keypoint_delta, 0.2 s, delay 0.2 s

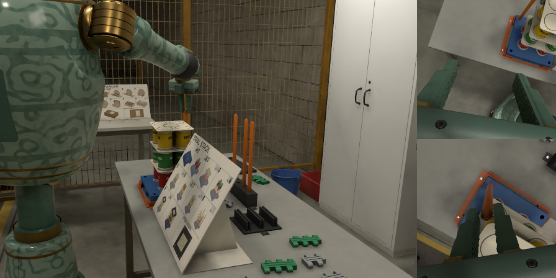R -87 258 1570, 7 99 15, 89 1 -46, 18. L -464 82 1576, 51 83 22, 39 0 -92, 66. Base. Camera 563, 0 23 97, 100 -1 0

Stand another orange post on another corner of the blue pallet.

R542455491500500500500500499 L500500500 B500500500
